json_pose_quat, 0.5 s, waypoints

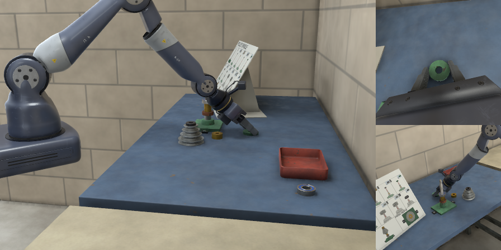R 687 -225 16, 67 -24 -70, -33 -94 1, 50. Base. Camera -176 -1168 382, 53 81 -27, 84 -55 -1
{"arm": {"position": [0.687, -0.225, 0.016], "rotation": [0.069, 0.910, -0.151, 0.381], "gripper": 0.050}, "base": [0.000, 0.000, 0.000]}

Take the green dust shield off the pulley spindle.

{"arm": {"position": [0.686, -0.224, 0.015], "rotation": [0.069, 0.910, -0.151, 0.380], "gripper": 0.068}}
